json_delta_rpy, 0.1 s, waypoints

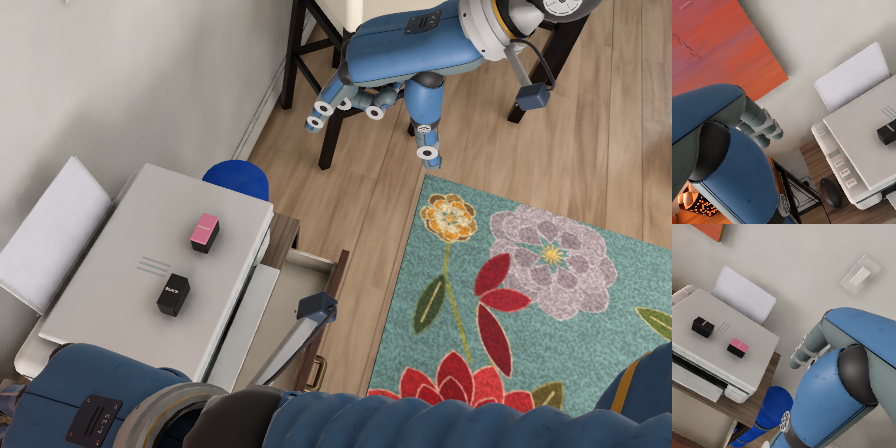R 642 -280 1122, 0 1 -100, 100 0 0, 103, tips 26 -13 197, 26 162 199, 11 70 120, -18 65 107. L 770 167 1112, 0 0 -100, -100 0 0, 154, tips 26 17 196, 37 -167 198, 7 -168 200, -22 -169 194. Camera 612 220 1701, 6 -51 -86, -95 -29 11

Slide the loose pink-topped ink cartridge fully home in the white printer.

{"right": {"position": {"x": 14.4, "y": 4.2, "z": -10.0}, "rotation": {"roll": -0.4, "pitch": -0.1, "yaw": 0.1}, "grip": 0.55, "thumb": {"thumb_x": 0.1, "thumb_y": 10.3, "thumb_z": 0.7}, "index": {"index_x": 0.2, "index_y": -15.5, "index_z": 0.5}, "middle": {"middle_x": -0.1, "middle_y": -0.5, "middle_z": 0.0}, "ring": {"ring_x": 0.1, "ring_y": 0.1, "ring_z": 0.1}}, "left": {"position": {"x": 0.3, "y": -0.1, "z": 0.1}, "rotation": {"roll": 0.0, "pitch": -0.1, "yaw": 0.0}}}
